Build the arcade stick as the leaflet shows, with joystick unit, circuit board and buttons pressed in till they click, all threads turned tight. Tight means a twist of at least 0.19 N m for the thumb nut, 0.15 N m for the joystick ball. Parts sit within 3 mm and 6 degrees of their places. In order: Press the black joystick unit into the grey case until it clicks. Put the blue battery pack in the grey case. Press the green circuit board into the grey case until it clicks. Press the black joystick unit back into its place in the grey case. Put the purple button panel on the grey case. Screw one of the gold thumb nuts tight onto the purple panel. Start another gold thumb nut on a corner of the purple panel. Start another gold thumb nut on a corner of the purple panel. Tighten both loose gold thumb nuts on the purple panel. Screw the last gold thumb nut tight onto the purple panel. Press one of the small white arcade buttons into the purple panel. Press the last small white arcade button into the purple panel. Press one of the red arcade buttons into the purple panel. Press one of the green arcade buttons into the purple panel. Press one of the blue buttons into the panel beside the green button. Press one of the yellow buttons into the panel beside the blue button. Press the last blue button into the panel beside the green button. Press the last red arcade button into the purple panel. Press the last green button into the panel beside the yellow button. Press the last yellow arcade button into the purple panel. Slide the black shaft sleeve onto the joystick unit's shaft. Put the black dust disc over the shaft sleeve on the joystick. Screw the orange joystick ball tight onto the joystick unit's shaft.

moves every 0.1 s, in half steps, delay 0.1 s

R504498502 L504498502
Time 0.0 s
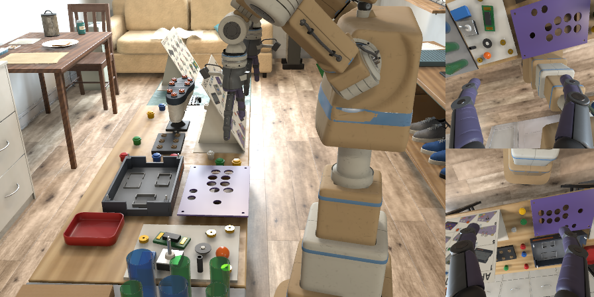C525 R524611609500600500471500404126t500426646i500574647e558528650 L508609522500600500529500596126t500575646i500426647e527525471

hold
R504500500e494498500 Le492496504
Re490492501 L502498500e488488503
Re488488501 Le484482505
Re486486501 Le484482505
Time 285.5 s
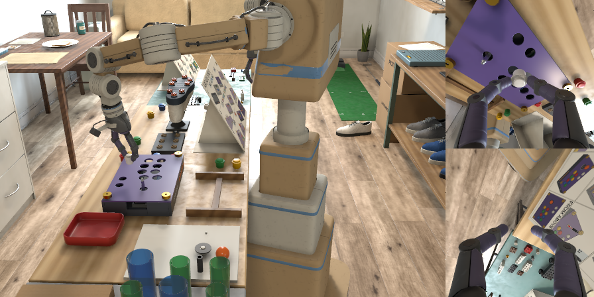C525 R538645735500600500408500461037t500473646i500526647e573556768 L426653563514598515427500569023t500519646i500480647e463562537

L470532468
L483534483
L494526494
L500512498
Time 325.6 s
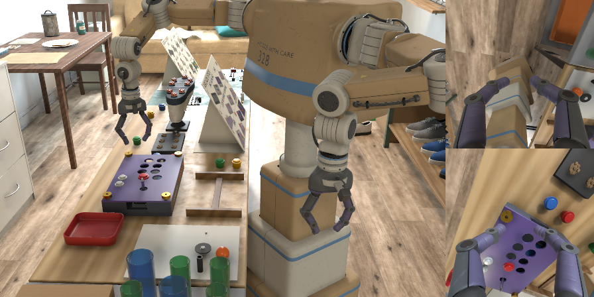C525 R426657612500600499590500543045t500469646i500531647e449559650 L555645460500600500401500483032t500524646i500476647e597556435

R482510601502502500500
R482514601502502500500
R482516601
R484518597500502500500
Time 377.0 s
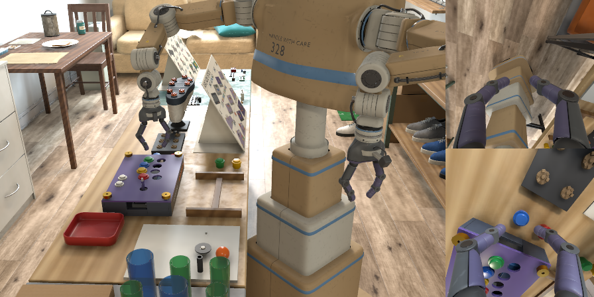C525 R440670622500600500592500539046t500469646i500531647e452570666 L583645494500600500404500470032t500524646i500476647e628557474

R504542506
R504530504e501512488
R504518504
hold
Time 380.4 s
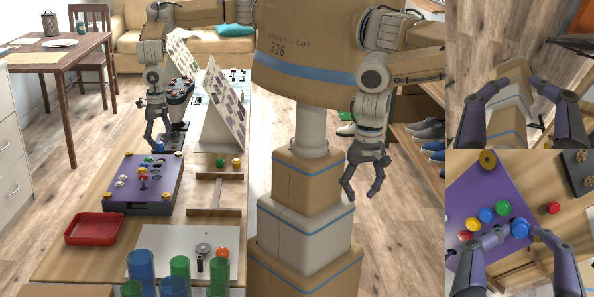C525 R448659600500600500558500581029t500478646i500523646e451564647 L583646494500600500404500470032t500524646i500476647e628557474

R507506484498490500500
hold
hold
hold
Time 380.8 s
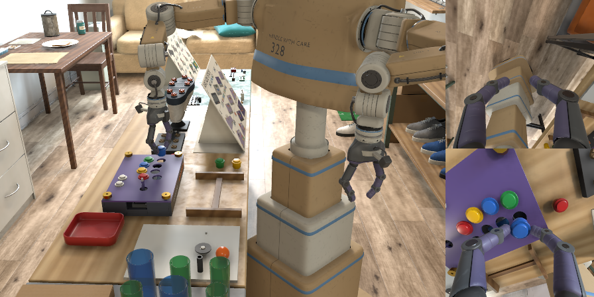C525 R449660597500600500554500584029t500478646i500523646e452565645 L583646494500600500404500470032t500524646i500476647e628557474

hold
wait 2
R500498504
hold
hold
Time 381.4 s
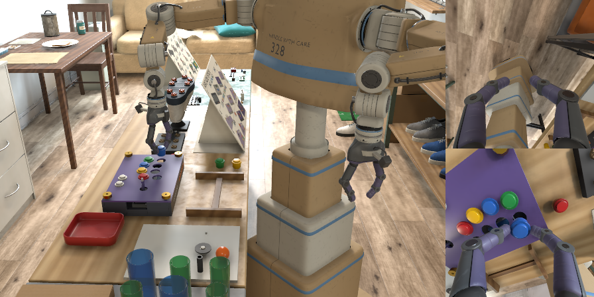C525 R449660598500600499555500584029t500478646i500523646e451565645 L583646494500600500404500470032t500524646i500476647e628557474

hold
R500510502
R498522504500500502500
R498524504
R500518504
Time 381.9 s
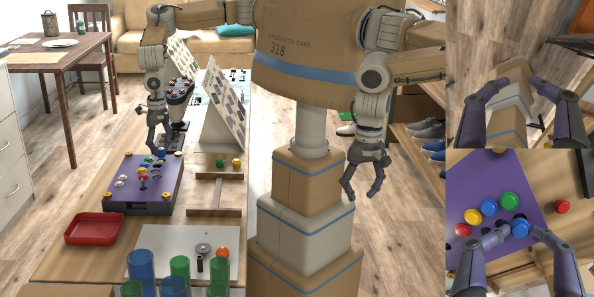C525 R448663598500600499555500584029t500478646i500523646e452566645 L583646494500600500404500470032t500524646i500476647e628557474

R502512502500500500500
R502510502
R502510502
R502510502
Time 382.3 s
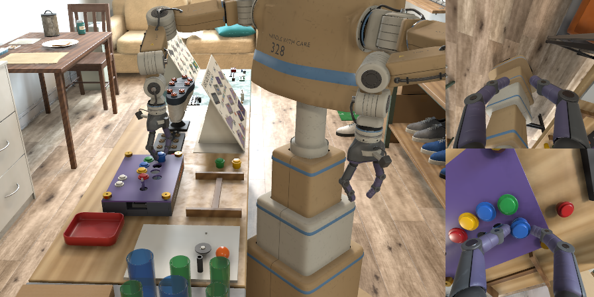C525 R448666598500600500555500584029t500478646i500523646e452569644 L583646494500600500404500470032t500524646i500476647e628557474

hold
hold
hold
Rt500504499i500493498
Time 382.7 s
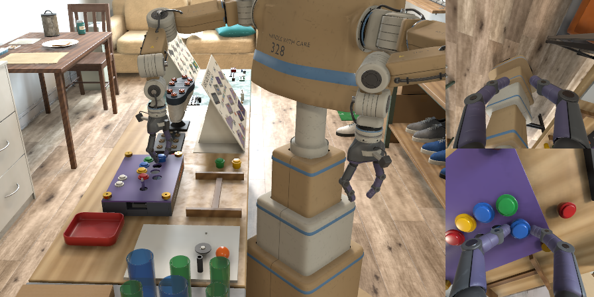C525 R448668598500600500555500584029t500478646i500523646e452570644 L583646494500600500404500470032t500524646i500476647e628557474

Rt500499500i500499500
Rt500498500i500502500
Rt500497500i500503500
hold
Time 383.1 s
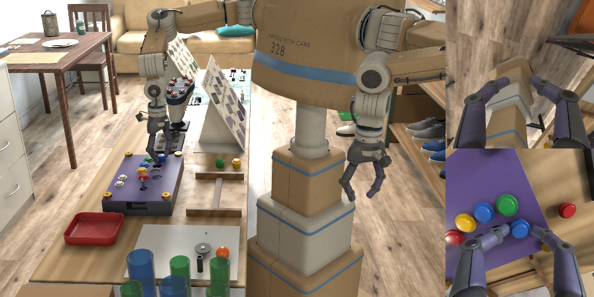C525 R448668598500600500555500584033t500475646i500524647e452570644 L583646494500600500404500470032t500524646i500476647e628557474

hold
R502488502t500499500i500501500
R502472502t500499500e498478500
R494468494494500504500
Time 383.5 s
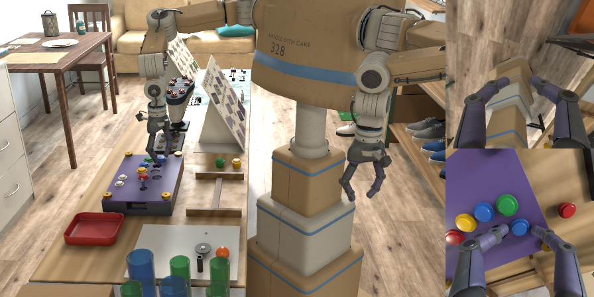C525 R448667598500600500555500584036t500474646i500526646e452569644 L583646494500600500404500470032t500524646i500476647e628557474

R485480479481500511500t500499500
R483496475479500513500
R491510487488500507500
R498518498
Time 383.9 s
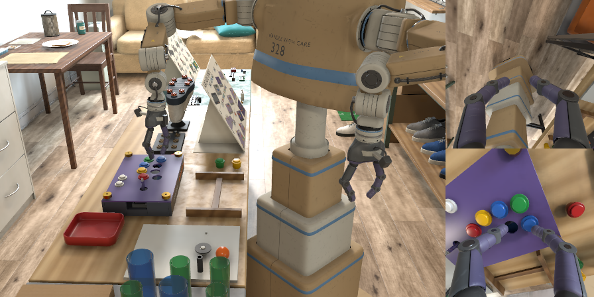C525 R446663594494599490554511583037t500473646i500526646e451567648 L583646494500600500404500470032t500524646i500476647e628557474

R500524502498500502500
R502522502i500501501
hold
R500506500i500503504
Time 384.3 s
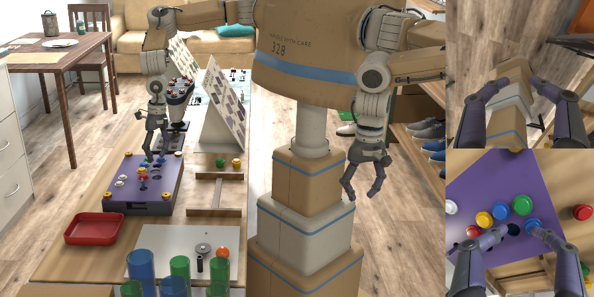C525 R445666594492599489554513583036t500472646i500525644e452568648 L583645494500600500404500470032t500524646i500476647e627557474

R498484498
R500466502504500496500i500504504
R505454510517500489500i500502502
R509460511521500487500i500499499
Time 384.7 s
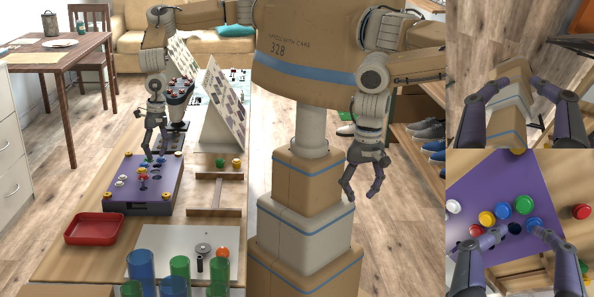C525 R445663593494599490554511583039t500472646i500528647e451567647 L583646493500600500404500470032t500524646i500476647e627557474

R508476506
R504492504504500496500
hold
hold
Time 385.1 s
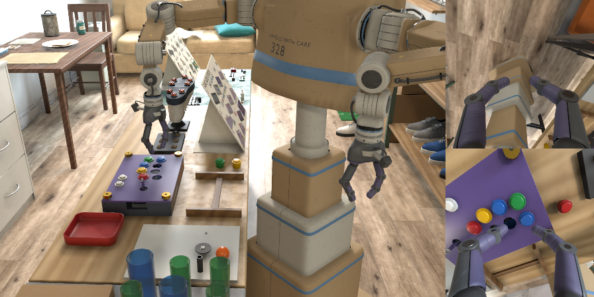C525 R446658595500600499554501584038t500472646i500527647e452563643 L583646493500600500404500470032t500524646i500476647e628557474

R507500516500510500500t500496500i500504500
R514502533500520500500
R517506547500528500500
R519508553500532500500
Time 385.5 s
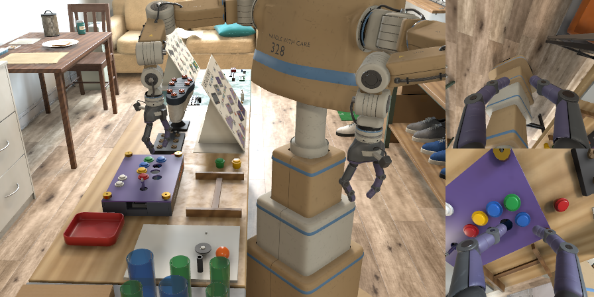C525 R447658598500600500560500580043t500470646i500529646e451564646 L583646493500600500404500470032t500524646i500476647e628557474

R521508555500534500500
R523508557500534500500
R523508557502534500500
R523508555502532498500
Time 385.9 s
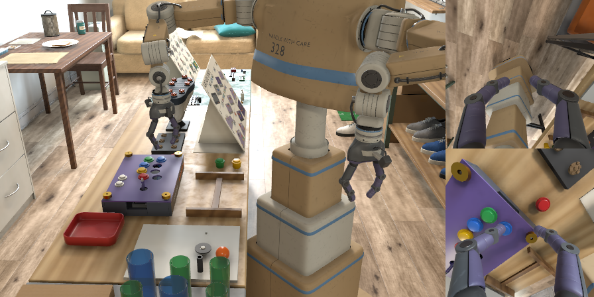C525 R452661610500600499579501561046t500469646i500531646e451566659 L583645494500600500404500470032t500524646i500476647e628557474

R521512551500532498500
R518520543500530500500
R510526527500520500500
R503526510500510500500
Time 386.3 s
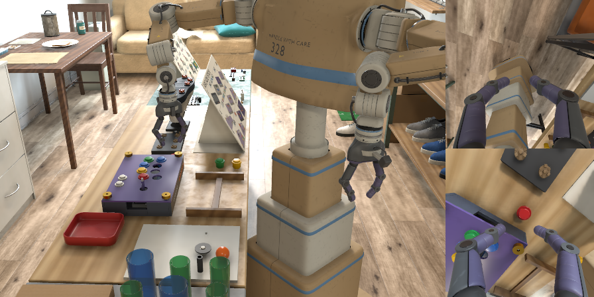C525 R456664620500600500591500542046t500469646i500531646e452569666 L583645494500600500404500470032t500524646i500476647e628557474

R502516502500504500500
hold
hold
hold
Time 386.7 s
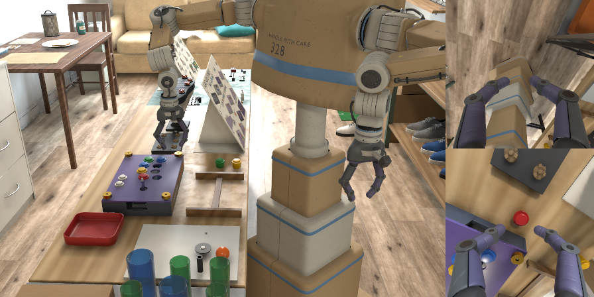C525 R456668620500600500592500539046t500469646i500531646e452571666 L583646494500600500404500470032t500524646i500476647e627557474

R502516504e498502492
R502536504
R504544504
R504540504
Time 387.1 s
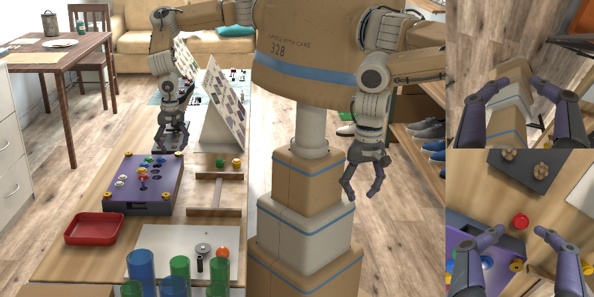C525 R456673621500600500592500539046t500468646i500531646e452572665 L583645494500600500405500470032t500524646i500476647e628557474

R504532506
R502518504
R502506502
hold
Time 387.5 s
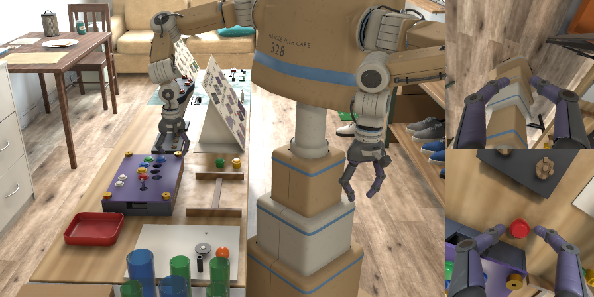C525 R456679621500600500592500539046t500468646i500531646e453576664 L583645494500600500404500470032t500524646i500476647e628557474

hold
Rt500505500i500495500
hold
Rt500505500i500495500
Rt500505500i500495500
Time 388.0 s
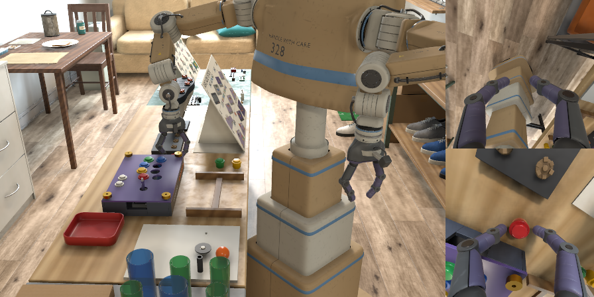C525 R456679621500600500592500539039t500472646i500528646e453576664 L583645494500600500404500470032t500524646i500476647e628557474

Rt500505500i500495500
Rt500505500i500495500
Rt500501500i500498500
Rt500504499i500493498
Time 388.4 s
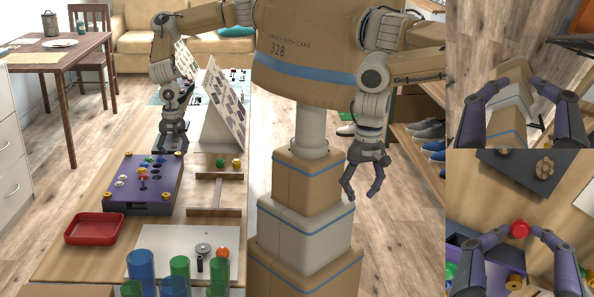C525 R456679621500600500592500539031t500477646i500524647e453576664 L583645494500600500404500470032t500524646i500476647e628557474

Rt500507497i500488496
Rt500509497i500487496
Rt500509497i500486496
R502496502
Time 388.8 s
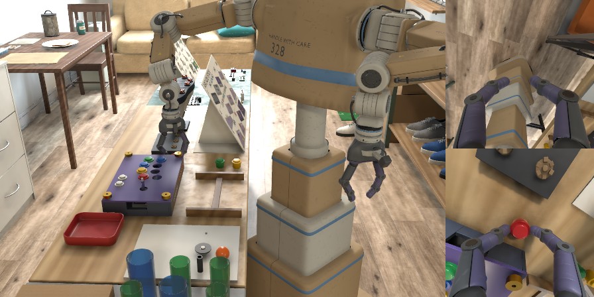C525 R456679621500600500592500539029t500477646i500523646e453576664 L583645494500600500404500470032t500524646i500476647e628557474

R502492502
R500486500i500487496
R500480500
R500462500
